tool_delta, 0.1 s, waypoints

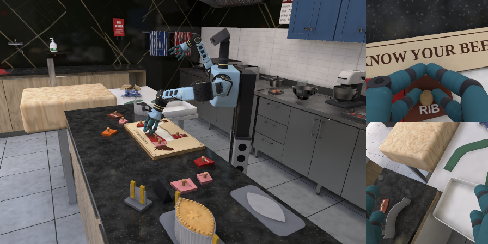R -62 206 2159, -79 60 11, 44 44 79, 112, tips 19 -66 131, 19 66 131, -19 66 131, -19 -66 131. L -186 563 1376, -40 90 -18, -35 3 94, 0, tips 19 5 130, 19 -8 130, -19 -13 131, -19 13 131. Base. Camera 612, 1 34 94, 100 -3 0

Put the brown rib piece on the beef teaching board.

R500500500500500500500 L500499499t500503500i500499500m500501499r500498499 B500499500
